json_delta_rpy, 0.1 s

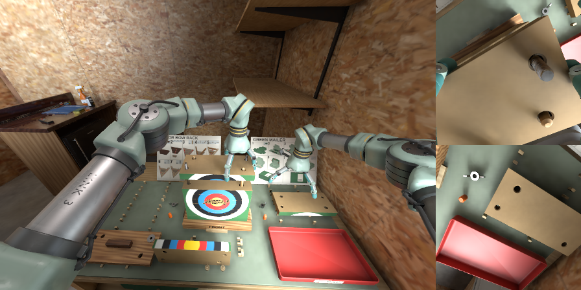R 611 -322 213, -3 -2 -100, 2 -100 2, 142, tips 0 -101 134, 88 51 134, -87 50 134. L 572 -51 331, 0 0 -100, 0 -100 0, 131, tips 0 74 148, 65 -35 148, -65 -34 148. Base. Camera 119 1 714, 85 3 -53, 4 -100 0

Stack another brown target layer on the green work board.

{"right": {"position": {"x": -0.7, "y": 2.1, "z": 18.5}}, "left": {"position": {"x": -0.2, "y": 0.7, "z": 17.5}, "grip": 0.82, "thumb": {"thumb_x": 0.0, "thumb_y": 1.2, "thumb_z": -0.2}, "index": {"index_x": -1.1, "index_y": -0.5, "index_z": -1.0}, "middle": {"middle_x": 1.8, "middle_y": -0.1, "middle_z": -1.0}}}
